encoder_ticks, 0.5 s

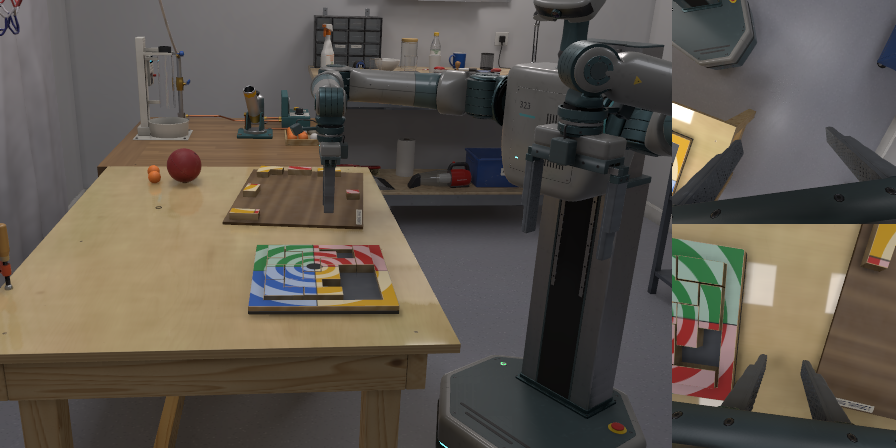R joints 91 61 -90 119 -90 90 90, 517 -331 93, 1 0 -100, -53 -85 -1, 53. L joints 111 58 -95 91 102 -103 34, 603 426 258, 0 0 -100, 0 100 0, 128. Torso joints 594. Base. Camera 1484 1032 620, -56 -76 -33, -81 58 2
3080,2746,1020,3404,1025,3067,3071,53,3310,2705,971,3086,3204,879,2439,128,594,0,0,2048

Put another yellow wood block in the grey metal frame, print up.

3070,3015,1032,3471,1028,3076,2869,53,3310,2704,971,3085,3203,880,2439,128,594,0,0,2048
